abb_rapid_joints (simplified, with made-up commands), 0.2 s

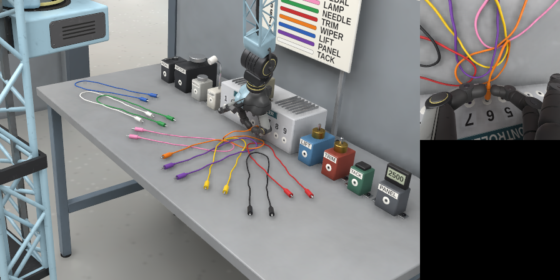R joints 26 77 19 91 -21 6 -84, 760 -78 40, 22 21 -95, 11 97 23, 5, tips 0 -18 157, 30 122 160, 0 10 160, -30 127 155. Torso joints 805. Camera -596 -1159 866, 65 61 -45, 70 -72 4
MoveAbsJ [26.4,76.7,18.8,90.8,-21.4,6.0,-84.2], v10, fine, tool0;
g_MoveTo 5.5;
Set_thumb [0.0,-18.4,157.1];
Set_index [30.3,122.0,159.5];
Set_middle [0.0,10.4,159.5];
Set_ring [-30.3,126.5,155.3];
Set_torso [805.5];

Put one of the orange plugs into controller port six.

MoveAbsJ [26.3,77.1,18.9,90.2,-21.5,6.3,-84.2], v30, fine, tool0;
g_MoveTo 0.0;
Set_thumb [0.0,-6.6,151.0];
Set_index [30.3,121.8,158.8];
Set_middle [0.0,-10.6,145.4];
Set_ring [-30.3,125.8,155.4];
